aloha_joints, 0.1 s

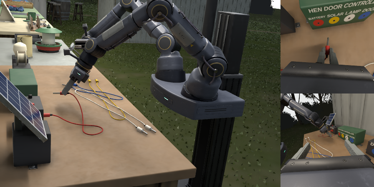R joints 48 40 9 86 56 88 49, 489 -316 188, 36 93 -7, 93 -36 -8, 110. L joints -16 55 6 84 117 -28 51, 631 9 69, 51 -11 -85, -26 -97 -3, 12. Torso joints 511. Base. Camera 858 1315 502, -38 -87 -30, -92 37 9
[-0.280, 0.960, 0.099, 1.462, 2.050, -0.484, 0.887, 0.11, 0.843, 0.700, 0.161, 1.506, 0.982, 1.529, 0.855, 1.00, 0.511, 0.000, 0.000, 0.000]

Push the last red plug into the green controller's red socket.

[-0.379, 0.956, -0.023, 1.491, 2.002, -0.467, 1.148, 0.00, 0.842, 0.700, 0.161, 1.506, 0.982, 1.529, 0.856, 1.00, 0.511, 0.000, 0.000, 0.000]
